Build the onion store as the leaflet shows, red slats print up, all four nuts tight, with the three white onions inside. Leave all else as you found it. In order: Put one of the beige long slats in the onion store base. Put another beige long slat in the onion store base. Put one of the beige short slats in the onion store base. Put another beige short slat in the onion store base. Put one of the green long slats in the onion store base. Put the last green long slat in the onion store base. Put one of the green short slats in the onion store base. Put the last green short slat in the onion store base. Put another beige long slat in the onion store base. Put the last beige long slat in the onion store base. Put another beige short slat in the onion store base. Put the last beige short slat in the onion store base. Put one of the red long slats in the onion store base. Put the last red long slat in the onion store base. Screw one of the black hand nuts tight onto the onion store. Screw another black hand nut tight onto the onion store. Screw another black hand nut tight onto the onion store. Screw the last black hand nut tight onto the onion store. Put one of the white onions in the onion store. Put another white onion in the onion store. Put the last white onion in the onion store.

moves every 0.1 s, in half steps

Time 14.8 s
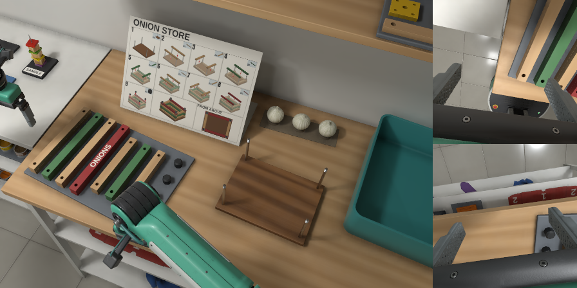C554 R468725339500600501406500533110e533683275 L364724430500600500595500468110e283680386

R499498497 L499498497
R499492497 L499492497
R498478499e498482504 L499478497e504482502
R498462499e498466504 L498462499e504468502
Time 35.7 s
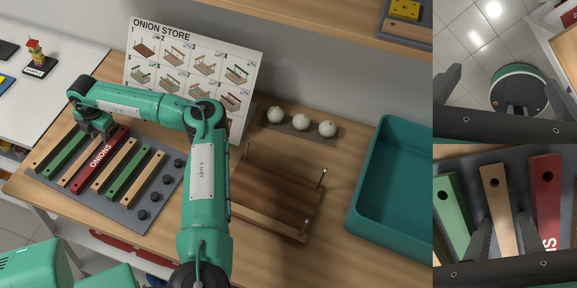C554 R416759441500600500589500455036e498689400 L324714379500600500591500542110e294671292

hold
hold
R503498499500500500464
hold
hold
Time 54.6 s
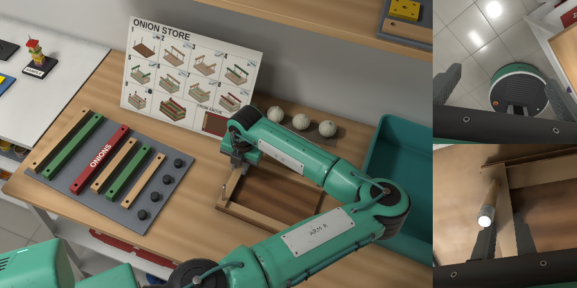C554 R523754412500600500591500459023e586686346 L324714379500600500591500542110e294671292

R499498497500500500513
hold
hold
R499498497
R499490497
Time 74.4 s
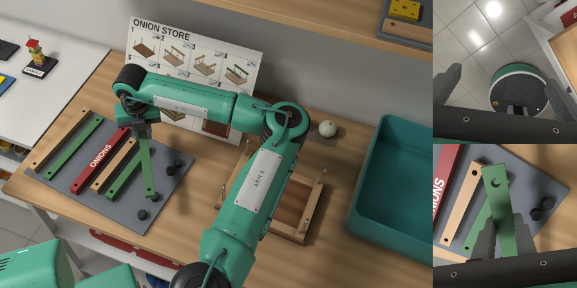C554 R457729421500600503597499523023e544678388 L324714379500600500591500542110e294671292

R600482449499460497500
R598484448499460497500
R601486447499462497500
R601488447498462499500e585504424
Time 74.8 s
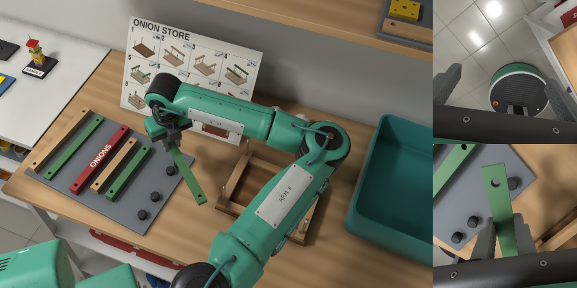C554 R475727412501600503588497547023e563680376 L324714380500600500591500542110e294671292

R600490449498460499500
R600492449499460497500
R600496449499460497500
R598498450499460497500
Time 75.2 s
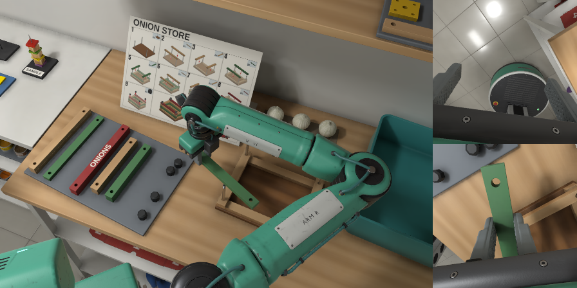C554 R496725402501600504571497570023e580682357 L324714379500600500591500542110e294671292

R596500449499462497500
R590502453501466498500
R578504459501470498500
R555508470499478497500
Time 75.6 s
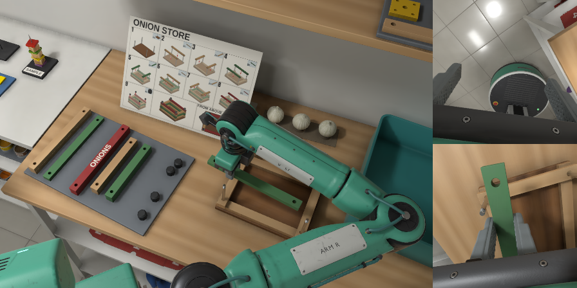C554 R518726391501600505548495587023e591685335 L324714379500600500591500542110e294671292

R532510482499486497500
R513506491
R504500495500498500500
hold
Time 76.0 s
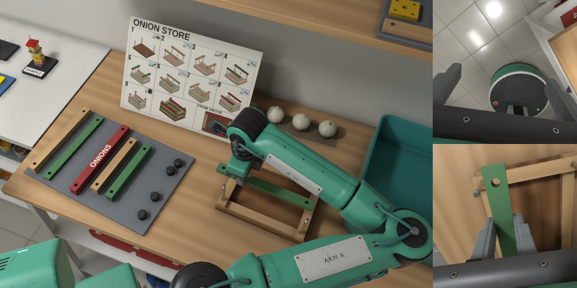C554 R522728389502600504543495590023e593686330 L324714380500600500591500542110e294671292

hold
R499498497
hold
R496498498
R495498498
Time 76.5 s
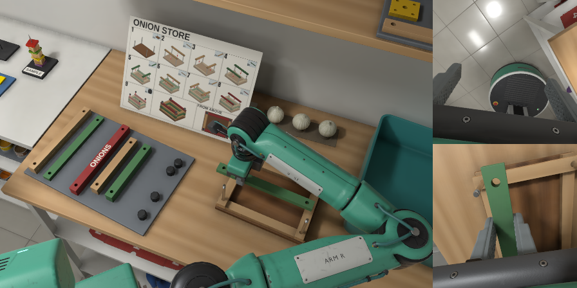C554 R522728389502600504543495590023e593686330 L324714380500600500591500542110e294671292

hold
R499498497
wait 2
R501498487
R502500477
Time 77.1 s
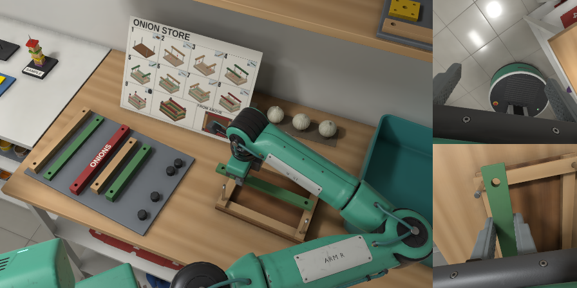C554 R522728389502600504543496590023e593686330 L324714380500600500591500542110e294671292

R503500464500498500500
R503500460e505512476
R502500466
R501502478
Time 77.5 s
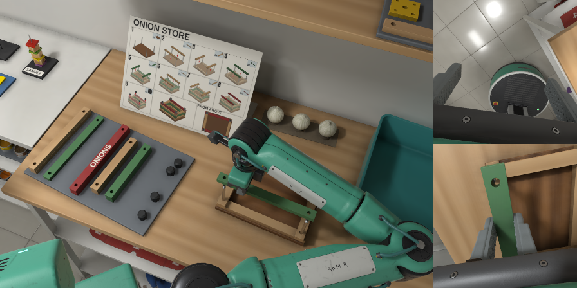C554 R523729382502600504542495591023e595688324 L324714379500600500591500542110e294671292

R501504489
R500508496
R499512497
R499516497
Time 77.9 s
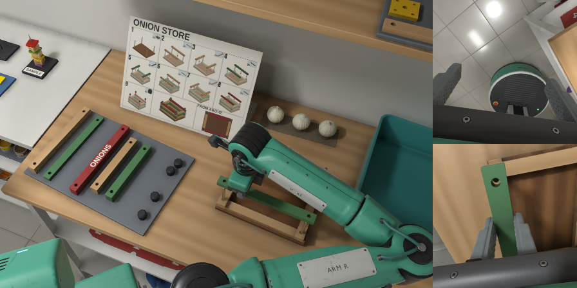C554 R523730381502600504542496591023e595688323 L324714380500600500591500542110e294671292

R497514497498500495500
R497512497497500492500
R497514497
R499520497500500500500
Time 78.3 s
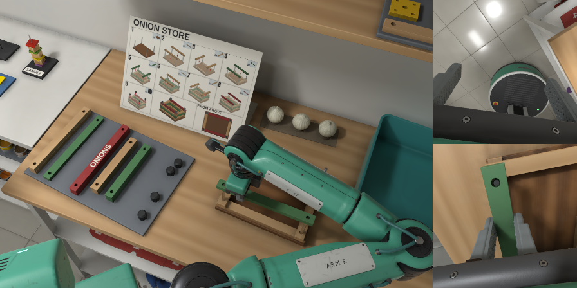C554 R523734381505600503541495591023e594687325 L324714380500600500591500542110e294671292

R499516497498500505500
R501510498496502509500
R501502498497502507500
R501500498498500504500
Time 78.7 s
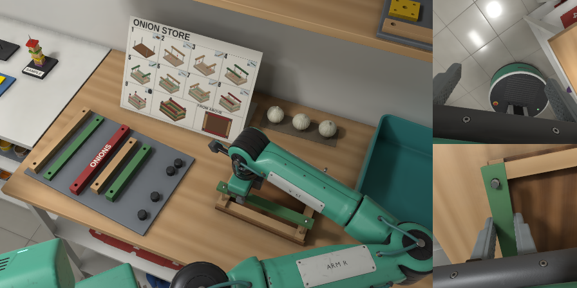C554 R523737381501600500542499591023e595687323 L324714380500600500591500542110e294671292

hold
hold
R499508497
R499520497
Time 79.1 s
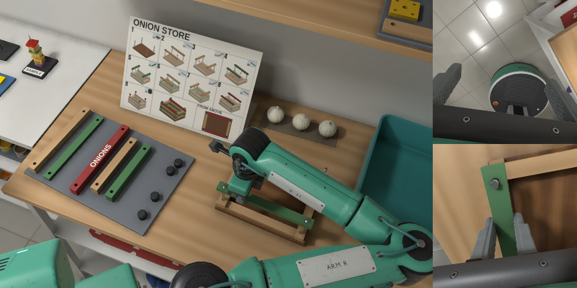C554 R523738381500600500542500591023e595687323 L324714379500600500591500542110e294671292

R499538497
R500548496
R499546497
R499538497
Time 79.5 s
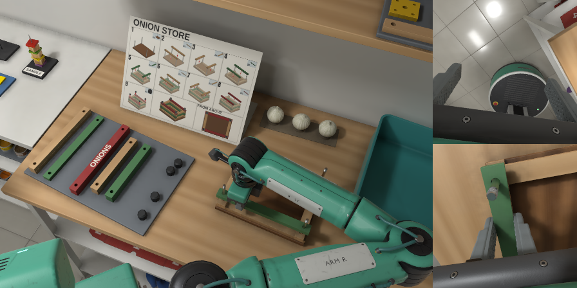C554 R523747381500600500542500591023e595686323 L324714380500600500591500542110e294671292

R499526497
R501514498
R501504498
hold
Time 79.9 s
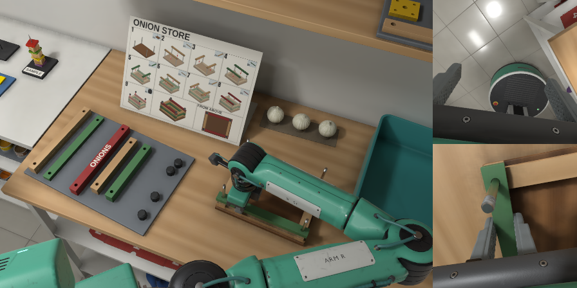C554 R523751381500600500542500591023e595686323 L324714380500600500591500542110e294671292

hold
R499498497500500500513
hold
hold
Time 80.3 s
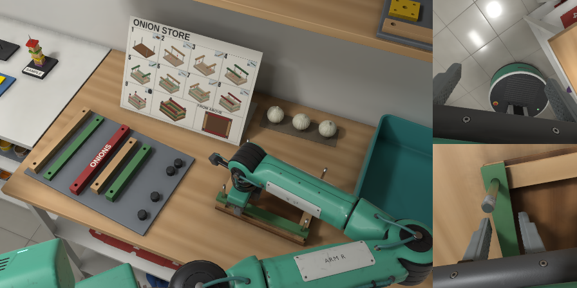C554 R523751381500600500542500591036e595686323 L324714380500600500591500542110e294671292

hold
R501490498
R501474498e501506498
R499450497e500510500
R499428497e499510502
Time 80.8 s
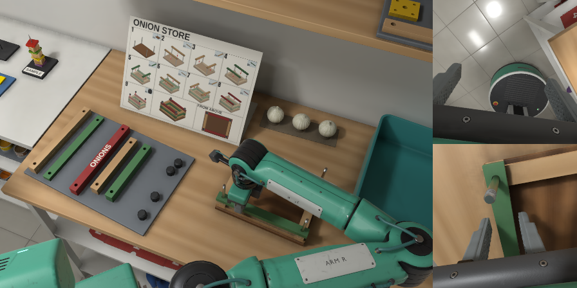C554 R523746381500600500542500591036e595687323 L324714380500600500591500542110e294671292

R498414499
R493410501500502500500
R481424509500508500500
R464450521499514497500
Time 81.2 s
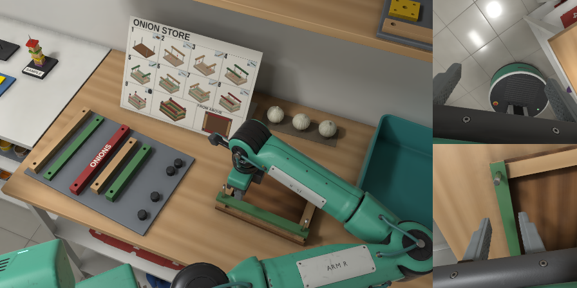C554 R521729382500600501544500590036e594687326 L324714379500600500591500542110e294671292

R443474533499522497500
R422490546500530500500
R410500553500536500500
R405508553500538500500
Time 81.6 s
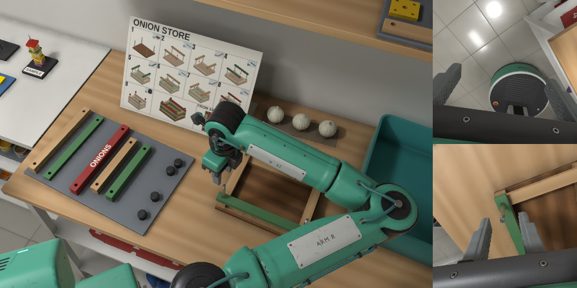C554 R507726391500600500561500579036e586684346 L324714380500600500591500542110e294671292

R403512554502540501500e430484609
R403514554502540501500e424482604
R403516554502538501500
R405518553502538501500
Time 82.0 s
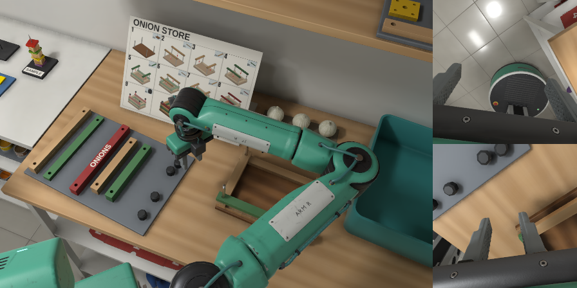C554 R489729401500600500579500562036e571681368 L324714380500600500591500542110e294670292

R404520555502538501500
R406520556503538499500
R405522553500538500500e407496570
R404522555502538501500
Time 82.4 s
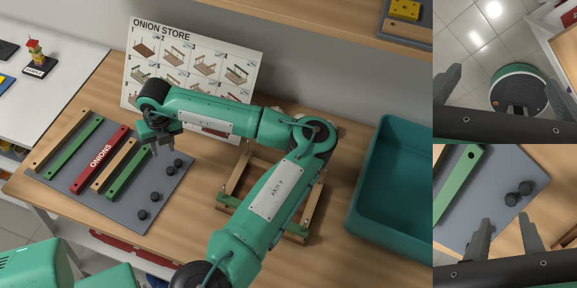C554 R466734415500600499594500535036e553681383 L324714380500600500591500542110e294671292

R406520556502538501500
R407522554502538501500
R407522554502538501500
R406522556503538499500
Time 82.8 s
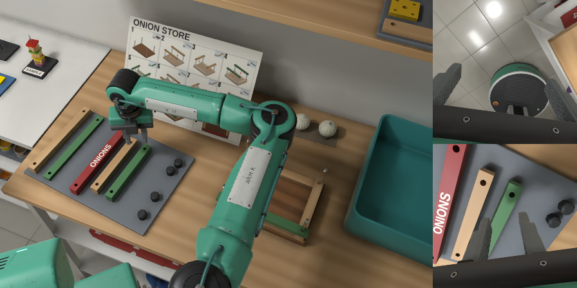C554 R449738425500600499599500511036e533682394 L324714380500600500591500542110e294671292

R405522558503538499500
R406522556502538501500
R409522555502538501500
R409522555502538501500
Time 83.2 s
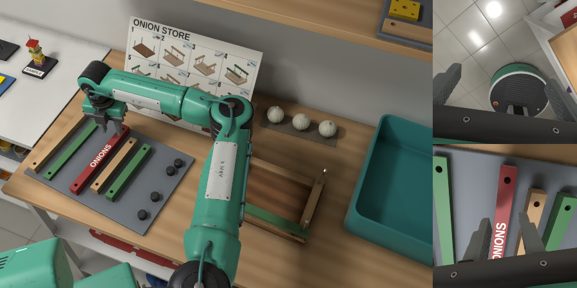C554 R426744439501600499598499480036e510684399 L324714380500600500591500542110e294671292

R412524554502536501500
R420526549502532501500
R439526538502526501500
R462526525504518502500
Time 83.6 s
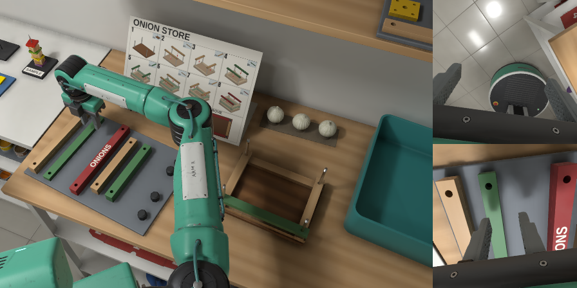C554 R409750448500600499591499458036e488688400 L324714379500600500591500542110e294671292

R484520515
R498508505502502501500
R502500501
hold
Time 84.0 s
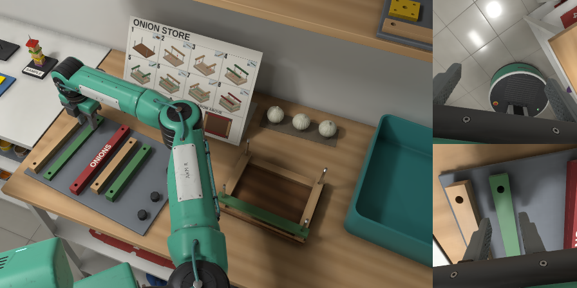C554 R407753450500600500589500454036e484690399 L324714379500600500591500542110e294671292

hold
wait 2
R505496498
hold
hold
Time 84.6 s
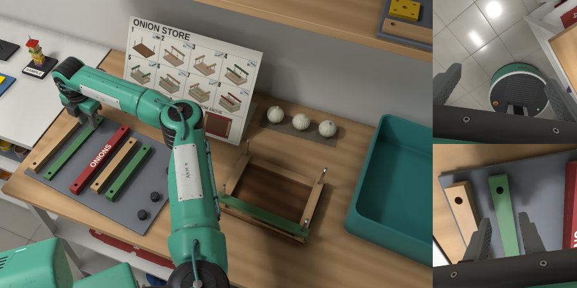C554 R407752450500600500589500454036e485690399 L324714379500600500591500542110e294671292

hold
R500506491
R494512484
R493520481
R493522481500502500500
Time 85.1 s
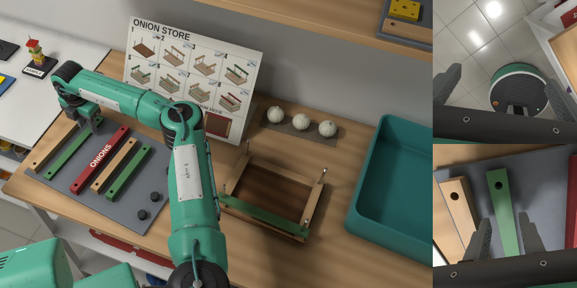C554 R406755448500600500589500454036e485691399 L324714379500600500591500542110e294671292

R498524486
R501522494
R503512499
hold
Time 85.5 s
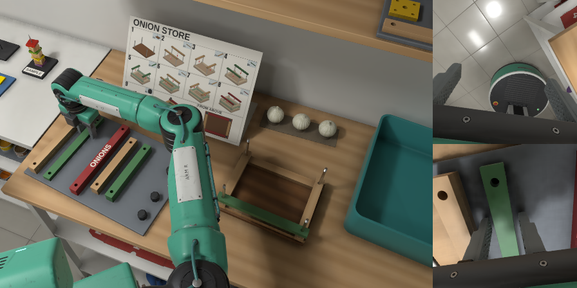C554 R405760447500600500589500454036e484693399 L324714379500600500591500542110e294671292

hold
hold
R503498499500500500464
hold
hold
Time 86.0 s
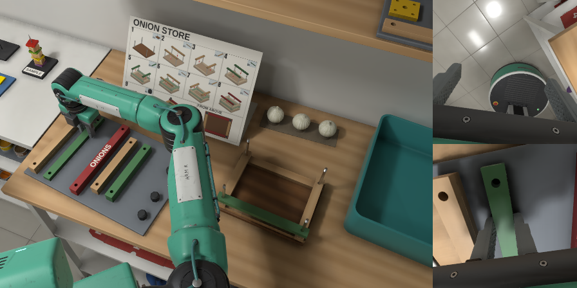C554 R405759447500600500589500454023e484693399 L324714379500600500591500542110e294671292

hold
R502490496
R501474498
R510452498500496500500
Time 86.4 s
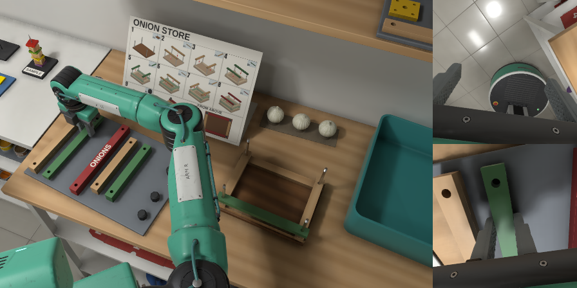C554 R405756447500600500589500454023e485692399 L324714379500600500591500542110e294671292

R526434496500490500500e520464505
R553430494499482502500
R581440495499474502500
R602454494497468501500
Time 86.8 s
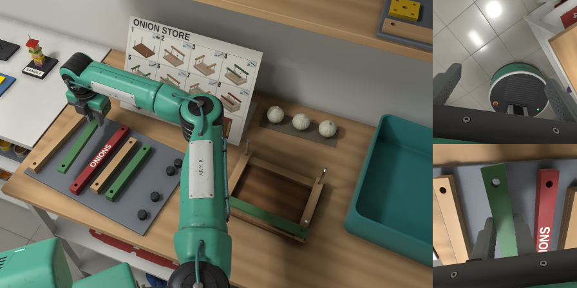C554 R418744446500600501595501468023e496685400 L324714379500600500591500542110e294671291

R611464493497464501500
R612466492497462501500
R611468487498462499500
R610470484498462499500
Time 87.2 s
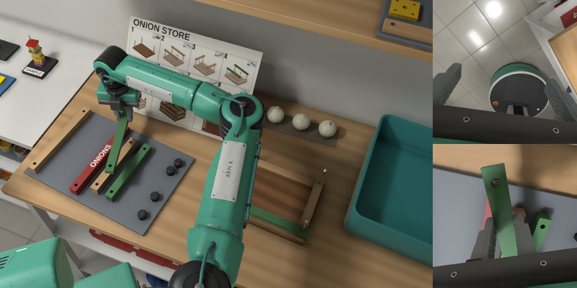C554 R441737444499600500600501495023e518682398 L324714379500600500591500542110e294671292

R611472483497462501500
R610472480497462501500
R611476478499460502500
R610478476500460500500e587494458
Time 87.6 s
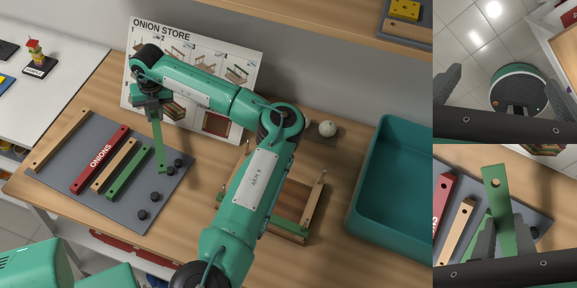C554 R464732441499600499597502523023e539681391 L324714379500600500591500542110e294671292

R609480473498462499500e583490454
R608480470497462501500
R607484468497460501500
R608484466499460502500
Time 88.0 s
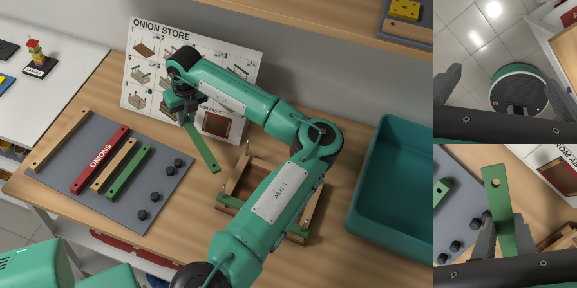C554 R487729435499600498587502550023e558680380 L324714380500600500591500542110e294671292

R608488461500460500500
R607488459499460502500
R605490458499460502500
R604494455497462501500
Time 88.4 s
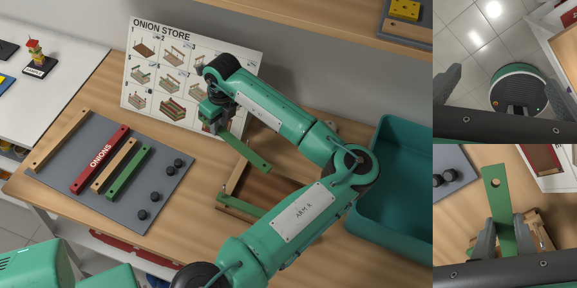C554 R506727428498600498571503570023e574682365 L324714379500600500591500542110e294671292

R603496452498462499500
R598496454500462500500
R590498457499466502500
R571500464499472502500
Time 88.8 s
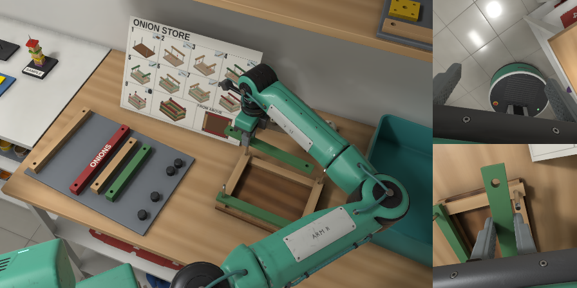C554 R529727418498600497548504588023e585684348 L324714379500600500591500542110e294671292

R549502474500480500500
R527502484500488500500
hold
hold
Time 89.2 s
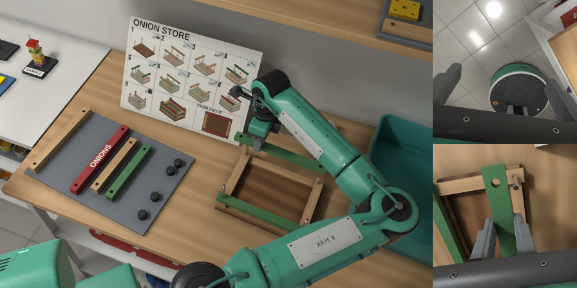C554 R534728415498600497541504591023e588685342 L324714380500600500591500542110e294671292

hold
hold
hold
R497498497
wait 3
R506498501
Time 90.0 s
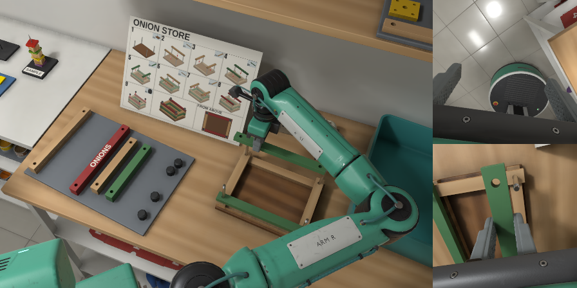C554 R534728415498600497542504591023e588685342 L324714380500600500591500542110e294671292

R514498504501500498500
R520500509
R524500511
R521500507
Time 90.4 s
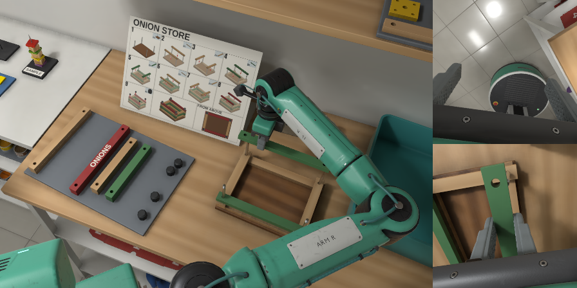C554 R538729417498600497542504591023e589685342 L324714380500600500591500542110e294671292

R514500504
R504502500
R501506498
R499510497
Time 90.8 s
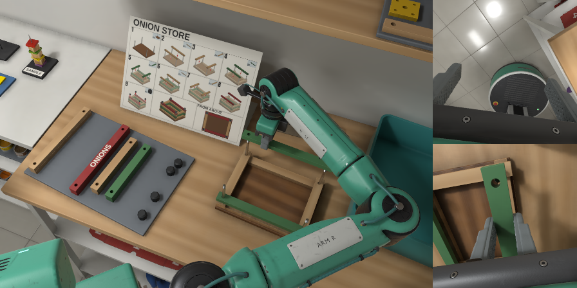C554 R540730418498600497542503591023e589685341 L324714380500600500591500542110e294671292

R499514497
R498514499498500495500
R498514499497500492500
R498516499
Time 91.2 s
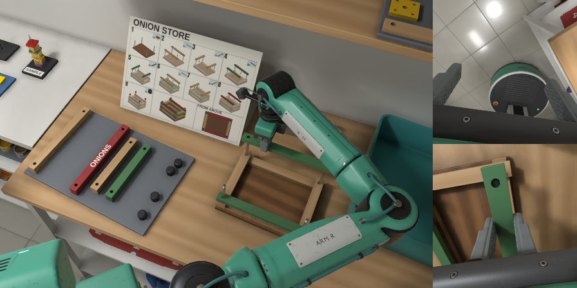C554 R540733418501600496542503591023e588685342 L324714379500600500591500542110e294671292

R498518499500500500500
R497516497505500502500
R497510497510500502500
R497502497510500502500
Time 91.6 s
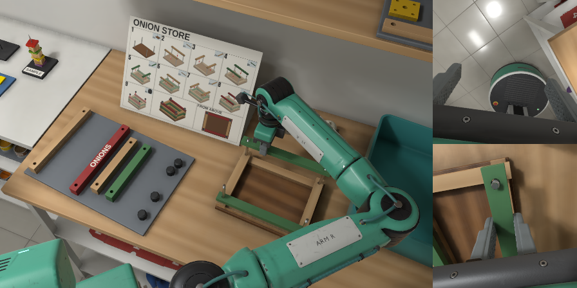C554 R540737418500600499542501591023e589685341 L324714380500600500591500541110e294671292

hold
hold
hold
R499508497
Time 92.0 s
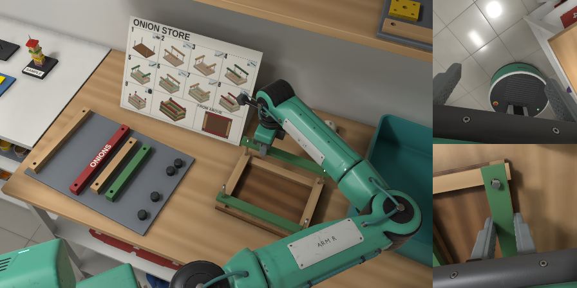C554 R540737418500600501542499591023e589685340 L324714380500600500591500542110e294671292

R499522497
R499538497
R499548497
R499546497
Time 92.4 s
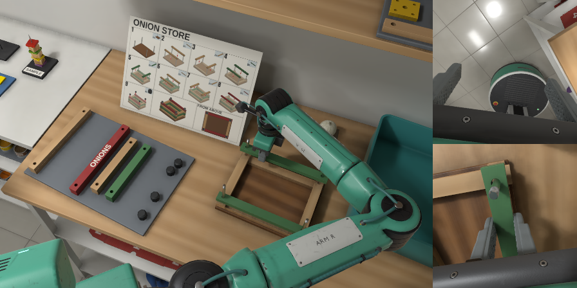C554 R540745418500600501542499591023e589685340 L324714380500600500591500542110e294671292

R499538497
R499524497
R499512497
R499504497
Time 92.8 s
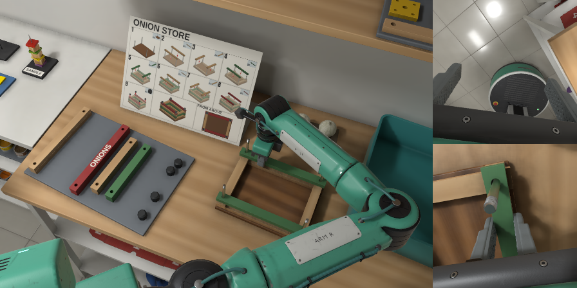C554 R540751418500600501542499591023e589685340 L324714380500600500591500542110e294671292

hold
hold
R499500497500500500513
hold
R499498497
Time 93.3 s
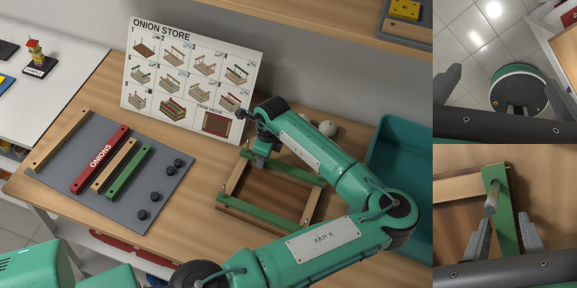C554 R540752418500600501541499591036e589685340 L324714380500600500591500542110e294671292

hold
R499494497
R499480497
R499460497
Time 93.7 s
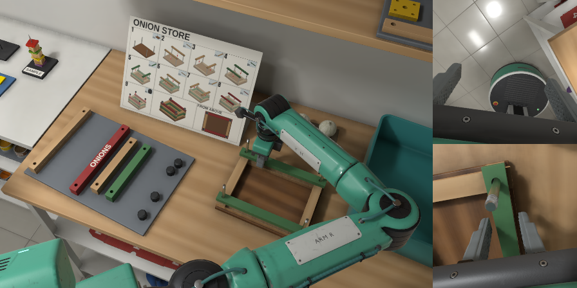C554 R540749418500600501542499591036e589685340 L324714380500600500591500542110e294671292

R499436497
R497420497
R492422490500504500500
R480440480498510499500
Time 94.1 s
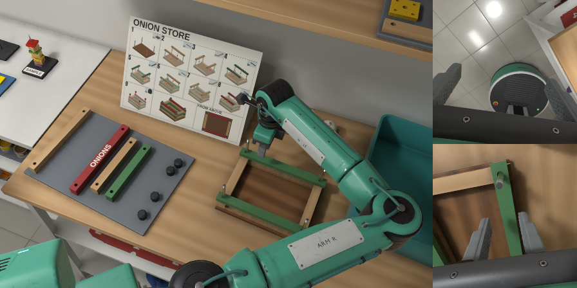C554 R539735417500600501543499590036e590685339 L324714380500600500591500542110e294671292

R459468470498520499500
R437490465500530500500
R413506469500542500500
R395510480500552500500
